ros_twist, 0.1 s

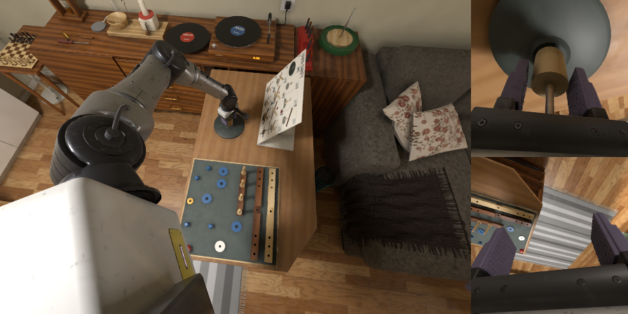R 546 -251 514, 0 0 -100, 0 -100 0, 94. L 381 580 70, 0 0 -100, -92 -39 0, 49. Base. Head 66 68. Camera 183 52 907, 16 35 -92, 91 -41 0

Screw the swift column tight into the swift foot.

right_twist: {linear: {x: 0.000, y: 0.000, z: 0.000}, angular: {x: 0.00, y: 0.00, z: 0.00}}
right_gripper: {position: 0.094}
left_twist: {linear: {x: 0.004, y: -0.006, z: -0.004}, angular: {x: 0.00, y: 0.01, z: 2.17}}
left_gripper: {position: 0.049}
cmd_vel: {linear: {x: 0.000, y: 0.000}, angular: {z: 0.00}}
head: {pan: 0.00, tilt: 0.00}
